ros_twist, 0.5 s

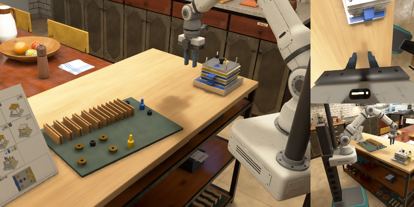R 649 95 156, -6 -4 -100, -91 -42 7, 34. Base. Camera -692 854 775, 80 -36 -48, -38 -92 5

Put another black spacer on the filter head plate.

twist: {linear: {x: -0.109, y: 0.198, z: -0.070}, angular: {x: 0.00, y: -0.07, z: -0.08}}
gripper: {position: 0.034}
cmd_vel: {linear: {x: 0.000, y: 0.000}, angular: {z: 0.000}}
